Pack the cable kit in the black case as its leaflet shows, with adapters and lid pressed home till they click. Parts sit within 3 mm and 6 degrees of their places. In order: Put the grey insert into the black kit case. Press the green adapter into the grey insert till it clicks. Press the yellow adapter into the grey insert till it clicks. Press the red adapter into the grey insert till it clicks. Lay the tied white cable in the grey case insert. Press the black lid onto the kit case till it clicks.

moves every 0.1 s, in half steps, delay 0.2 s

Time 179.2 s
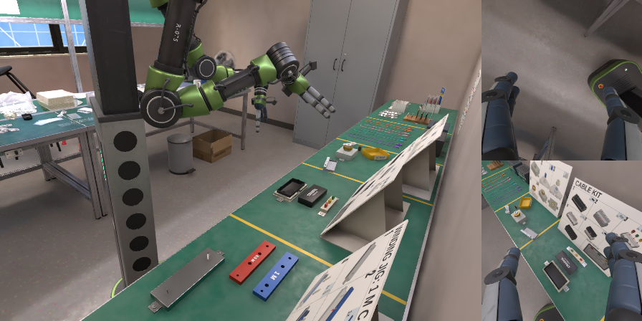C525 R565556483574565519525501403126t500425646i512574647m488574647e449548438 L532612600511599506472509405126t500575645i512426647m488426647e461540567

B520533468
B523537463
L498500501 B526541459
B529545455
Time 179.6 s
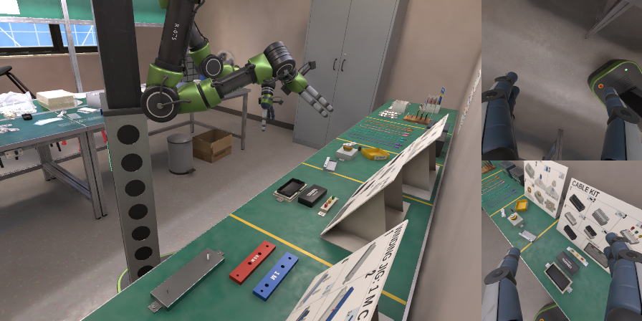C525 R565556486575565513516501401126t500425646i512574647m488574647e445548452 L542612606512599505464509407126t500575645i512426647m488426647e470540580

B531548451
B533551447
B535554445
B537557442
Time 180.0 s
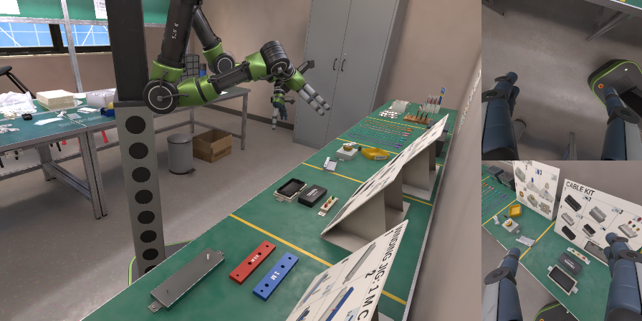C525 R567556491576565502503501400126t500425646i512574647m488574647e443548474 L560612613512599503451509413126t500575645i512426647m488426647e486540597

B539559440
B540560438
B541561437
B541563436
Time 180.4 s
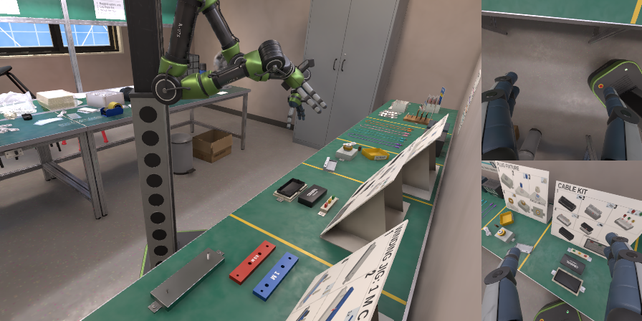C525 R569556496576564489485501401126t500425646i512574647m488574647e445548502 L584612618513599501437509423126t500575645i512426647m488426647e508540615

B541563436
B542563436
B542563436
B541562436
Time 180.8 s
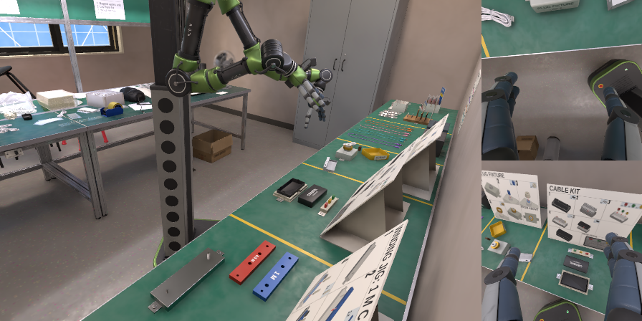C525 R573556502572565475467500406126t500425646i512574647m488574647e452548531 L610612619513599499424509436126t500575645i512426647m488426647e535540630

B540560438
B539559440
B538558441
B536555443
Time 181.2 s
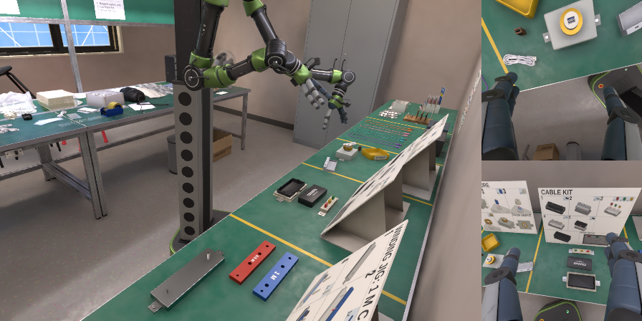C525 R578556507566565462450500413126t500425646i512574647m488574647e464548557 L636612614512599496413509451126t500575645i512426647m488426647e564540639

B534552447
B531549450
B529546453
B527543457
